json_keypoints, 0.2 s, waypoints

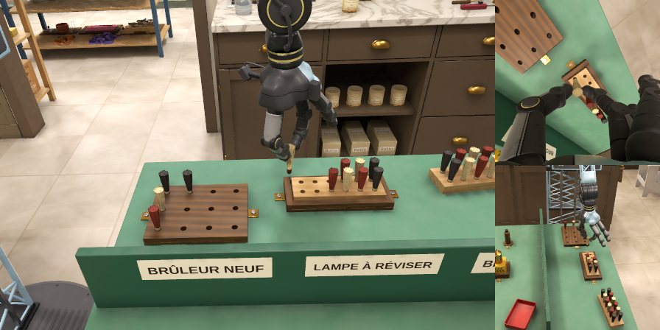R 775 80 138, 7 6 -100, 58 81 8, 15, tips 0 -21 176, 30 111 167, 0 18 178, -30 111 168. Base. Camera 746 -587 574, -7 81 -59, 100 6 -4
{"arm": {"points": [767.0, 72.9, 257.2, 764.6, 65.6, 136.2, 785.1, 93.9, 139.1], "thumb": [0.0, -20.5, 175.9], "index": [30.3, 111.2, 167.4], "middle": [0.0, 17.8, 178.0], "ring": [-30.3, 111.0, 167.6]}, "base": [0.0, 0.0, 0.000]}

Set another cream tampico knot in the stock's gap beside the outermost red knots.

{"arm": {"points": [818.3, 87.9, 258.9, 821.7, 86.1, 138.6, 834.4, 101.5, 140.3], "thumb": [0.0, -17.8, 175.1], "index": [30.3, 111.7, 167.1], "middle": [0.0, 14.6, 177.1], "ring": [-30.3, 111.5, 167.2]}}
